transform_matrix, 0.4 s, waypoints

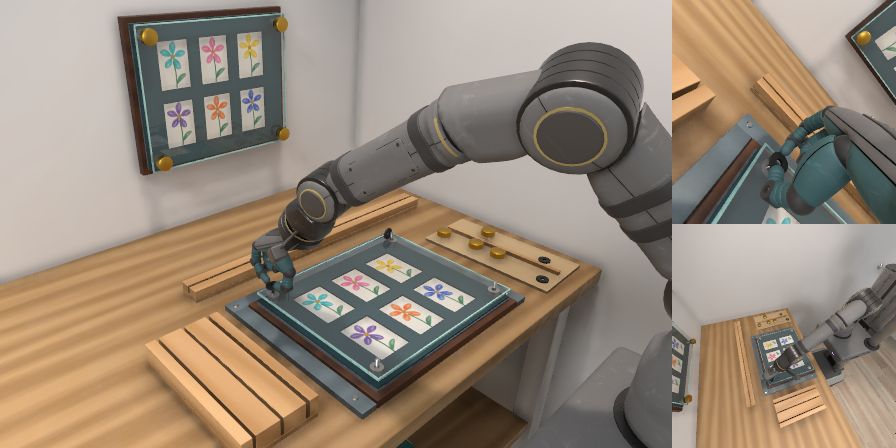R 581 166 45, 0 0 -100, 100 0 0, 7, tips 15 24 90, 15 52 92, 5 36 55. Base. Camera 12 585 511, 64 -62 -45, -68 -73 2
matrix: 0.001 1.000 0.002 0.581 1.000 -0.001 -0.001 0.166 -0.001 0.002 -1.000 0.045; gripper: 0.007; thumb: 0.015 0.024 0.090; index: 0.015 0.052 0.092; middle: 0.005 0.036 0.055
base: 0.000 0.000 0.000

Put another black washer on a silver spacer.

matrix: 0.002 1.000 0.001 0.581 1.000 -0.002 -0.001 0.165 -0.001 0.001 -1.000 0.034; gripper: 0.000; thumb: 0.015 0.027 0.089; index: 0.016 0.048 0.090
